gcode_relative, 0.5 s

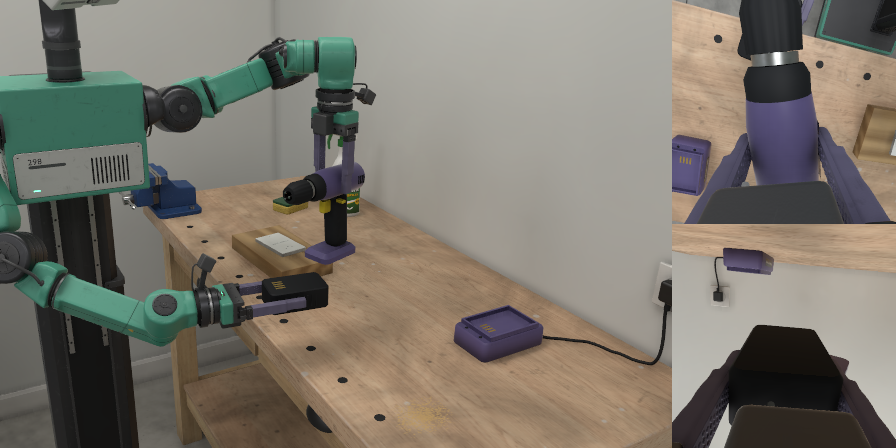R 420 295 127, 14 99 0, -99 14 0, 70. L 374 402 309, -1 0 -100, -95 -32 1, 54. Camera 1410 -193 683, -81 47 -36, 50 87 2

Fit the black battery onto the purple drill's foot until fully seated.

T1 G91 G1 X0.1 Y-0.4 Z0.1 A0.0 B0.0 C0.0 S59.6
T2 G91 G1 X38.9 Y-86.0 Z-1.6 A0.1 B-0.3 C-22.9 S43.4
